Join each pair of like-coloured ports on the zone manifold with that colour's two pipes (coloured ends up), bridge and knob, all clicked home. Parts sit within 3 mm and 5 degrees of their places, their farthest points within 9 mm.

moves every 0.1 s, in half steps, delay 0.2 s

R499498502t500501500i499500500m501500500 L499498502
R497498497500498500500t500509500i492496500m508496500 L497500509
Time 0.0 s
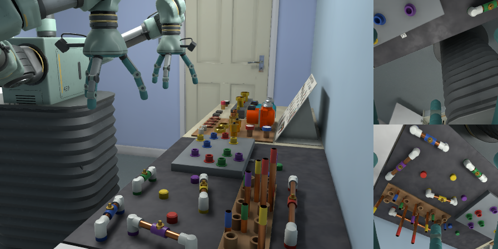C515 R451530439500600500520500598142t500418647i571541647m429541647e396495403 L483532527500600500480500402142t500582647i571459647m429459647e476481596

R496502487500496500500t500512500i490494500m510494500 L495502518
R494508466500490500500t500511500i491494500m509494500 L489508539
R491516442500484500500t500508499i491495499m509495499 L486516563
R486524414500476500500t500506500i491495500m509495500 L480524592
R481530391500470500500t500505500i491495500m509495500 L475532616
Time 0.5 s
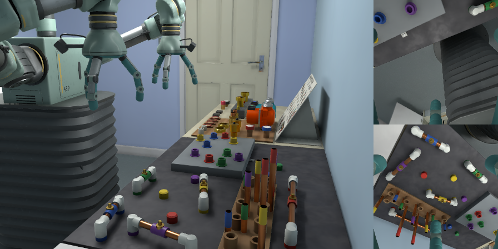C515 R450530438500600500518500598125t500430647i561535647m439535647e394495402 L483533528500600500480500402142t500582647i571459647m429459647e476481598

R480534374499464498500t500506500i490494500m510494500 L471538632
R479538364498462499500t500507500i490494500m510494500 L468540642
R478540360498460499500t500508500i490494500m510494500 L468542643
R480540360498460501500t500508500i490494500m510494500 L469542645
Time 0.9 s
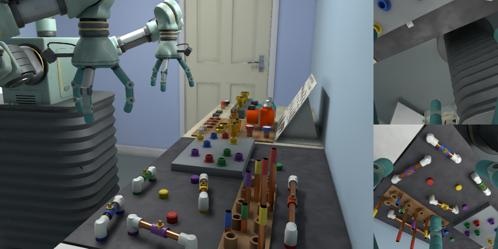C515 R448535422500600501504499600104t500437647i551529647m449529647e386499399 L480537544500600500480500402142t500582647i571459647m429459647e475485614

R478540360498460501500t500508500i490494500m510494500 L469542645
R478540360498460501500t500508500i490494500m510494500 L469542645
R478540360498460499500t500508500i489494500m511494500 L468542643
R479538362498460499500t500511500i489494500m511494500 L468540642
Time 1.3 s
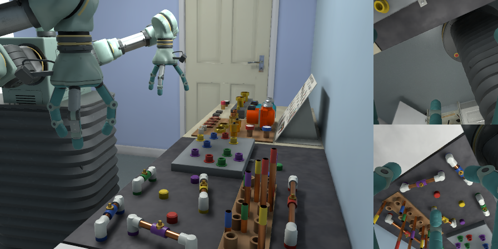C515 R446542400500600501483499598079t500446647i539522647m461522647e378503398 L475544566500600500480500402142t500582647i571459647m429459647e469491636

R480536374498464499500t500512500i489494500m511494500 L470538628
R483530390498468501500t500512500i489494500m511494500 L474532613
R487524416498474501500t500512500i495497500m505497500 L481524587
R491514442498482501500t500513500i495497500m505497500 L486516563
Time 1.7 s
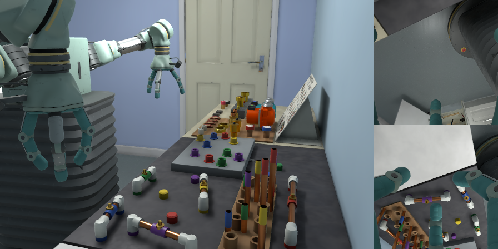C515 R443548379500600501462499593053t500459647i527516647m473516647e376505397 L471551588500600500480500402142t500582647i571459647m429459647e456497657

R494508466498488499500t500512500 L491510538
Rt500509497i486492494m514492494
Rt500503500i499499500m501499500
Rt500501500i502501500m498501500
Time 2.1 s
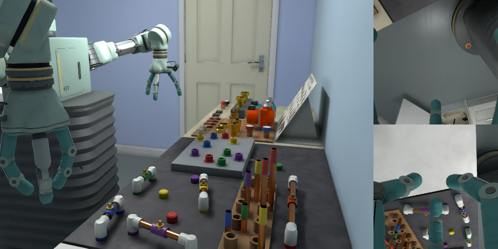C515 R441552367500600500452499588032t500474647i520512647m480512647e379505398 L468554599500600500480500402142t500582647i571459647m429459647e446501666

L499498502
hold
hold
hold
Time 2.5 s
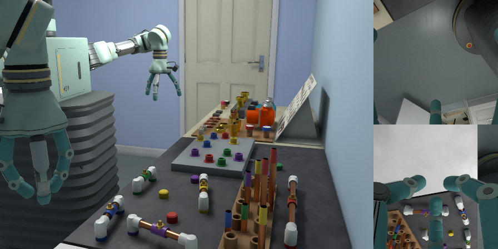C515 R441552366500600500451500587027t500477646i518510646m482510646e379505397 L468555600500600500480500402142t500582647i571459647m429459647e446502667

hold
R497494503 L497496505
R497492505
hold
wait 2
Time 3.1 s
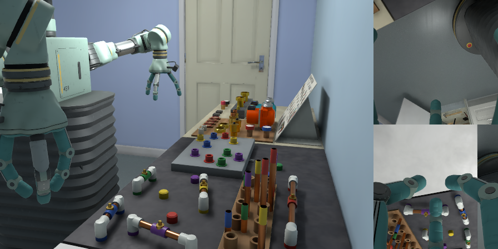C515 R441552366500600500451500587028t500478646i519511646m481511646e378505397 L468555600500600500480500402142t500582647i571459647m429459647e446502667

hold
B501501503
B506504514
R499496502 B513510531
B521517549
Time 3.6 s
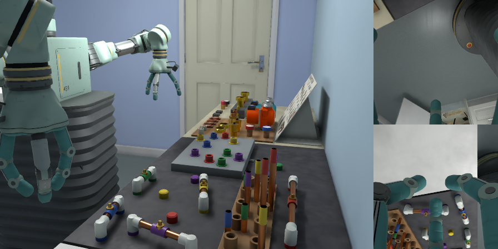C515 R442552367500600500450500587028t500478646i519511646m481511646e379505398 L468554601500600500481500402142t500582647i571459647m429459647e445502667

B526523562
B530526570
B530526572
R492496500 B528523567
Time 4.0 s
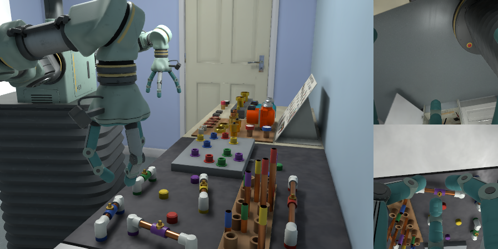C515 R475552383500600500439500579028t500478646i519511646m481511646e404505404 L469555619500600501495500400142t500582647i571459647m429459647e438502679

B523519556
B517514541
B509508522
hold
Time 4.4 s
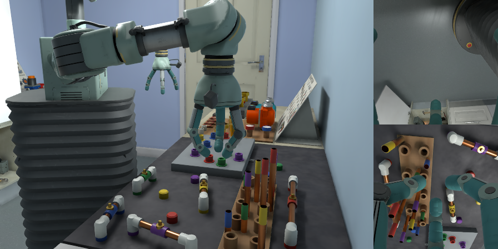C515 R513551411500600499426500567028t500478646i519511646m481511646e441505419 L466555642500600500512500401142t500582647i571459647m429459647e425502697

hold
hold
hold
hold
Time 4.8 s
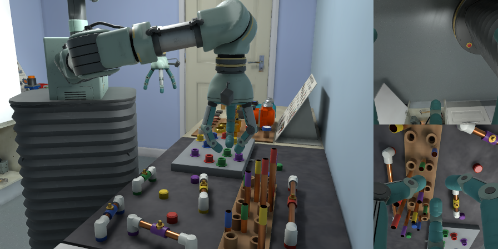C515 R517551415500600500425500566028t500478646i519511646m481511646e448505423 L464554645500600500514500401142t500582647i571459647m429459647e421502700

hold
hold
hold
hold
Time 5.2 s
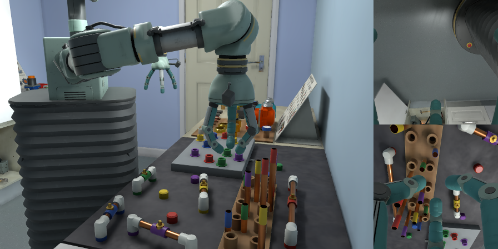C515 R518552415500600500425500566028t500478646i519511646m481511646e448505424 L465555645500600500514500401142t500582647i571459647m429459647e422502700

hold
hold
hold
R498508501
R499526498
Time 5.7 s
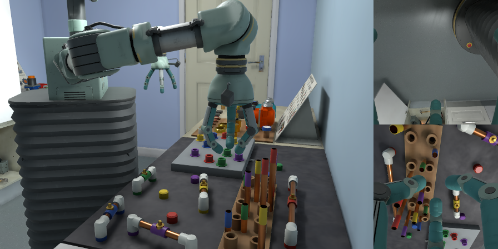C515 R517552415500600500425500566028t500478646i519511646m481511646e448505424 L465554645500600500514500401142t500582647i571459647m429459647e421502700

R499558498
R499586498
R499608498
R498618499500502500500
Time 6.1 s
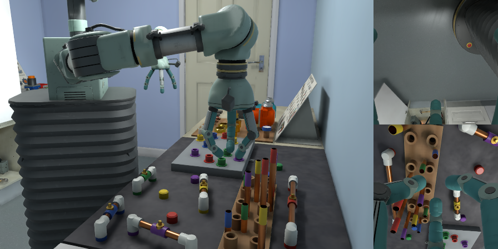C515 R517555415500600500425500566028t500478646i519511646m481511646e448506423 L465555645500600500514500401142t500582647i571459647m429459647e421502700

R498612499
R496598501
R496574501
R496550501
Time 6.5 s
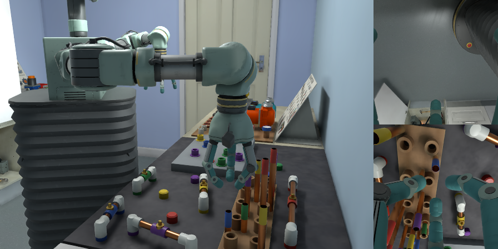C515 R518573414499600500425500566028t500478646i519511646m481511646e448512423 L465555645500600500514500401142t500582647i571459647m429459647e421502700

R496526501
hold
R499500502
hold
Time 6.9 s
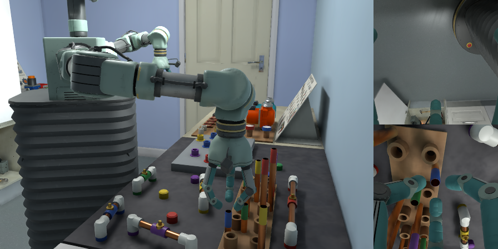C515 R517583414500600500425500566028t500478646i519511646m481511646e448515423 L465555645500600500514500401142t500582647i571459647m429459647e421502700

hold
R499510502
R498524501
R498534501
R498536501t500504500i497498500m503498500
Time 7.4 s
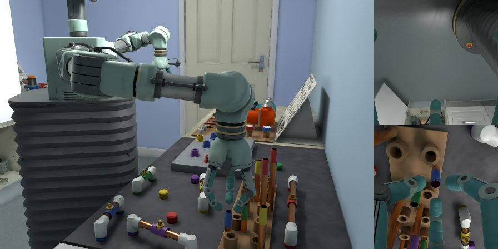C515 R518585414500600500425500566028t500478646i519511646m481511646e448515423 L465555645500600500514500401142t500582647i571459647m429459647e421502700

R498530501t500508500i493496500m507496500
R498520501t500503499i496497498m504497498
Rt500502500i498499500m502499500
Rt500504500i496498500m504498500
